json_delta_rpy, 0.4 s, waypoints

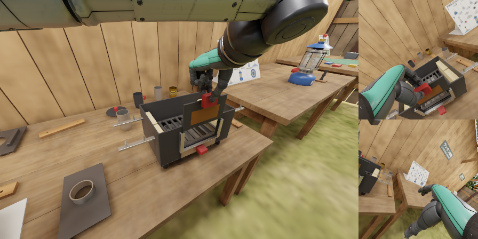R 479 -442 314, 46 1 -89, 89 0 46, 96, tips 16 -13 123, 24 106 124, 6 106 126, -10 40 66, -21 39 59. L 611 -104 270, 24 -5 -97, -89 -41 -20, 10, tips 13 -30 124, 22 -55 125, 6 -54 125, -10 -43 56, -20 -38 54. Base. Head -3 9. Camera 289 -5 406, 83 -5 -56, -5 -100 2

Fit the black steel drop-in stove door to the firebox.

{"right": {"position": {"x": -0.1, "y": 0.4, "z": 0.2}, "thumb": {"thumb_x": -0.1, "thumb_y": -0.4, "thumb_z": -0.6}, "index": {"index_x": 0.2, "index_y": -0.4, "index_z": -0.2}, "middle": {"middle_x": 0.1, "middle_y": 0.2, "middle_z": 0.0}, "ring": {"ring_x": 0.0, "ring_y": 0.1, "ring_z": 0.0}, "little": {"little_x": 0.1, "little_y": 0.2, "little_z": 0.1}}, "left": {"position": {"x": 0.4, "y": 0.8, "z": -9.6}, "rotation": {"roll": 0.0, "pitch": -0.3, "yaw": 0.0}, "grip": 0.00, "thumb": {"thumb_x": 8.1, "thumb_y": -41.0, "thumb_z": -20.0}, "index": {"index_x": -2.8, "index_y": 19.4, "index_z": -9.4}, "middle": {"middle_x": -1.3, "middle_y": 18.2, "middle_z": -11.2}, "ring": {"ring_x": -0.2, "ring_y": -0.2, "ring_z": -0.6}, "little": {"little_x": 0.9, "little_y": 0.1, "little_z": 0.3}}, "base": {"forward": 0.1, "left": -0.1, "turn_left": 0.0}, "head": {"pan": 0.1, "tilt": 0.0}}
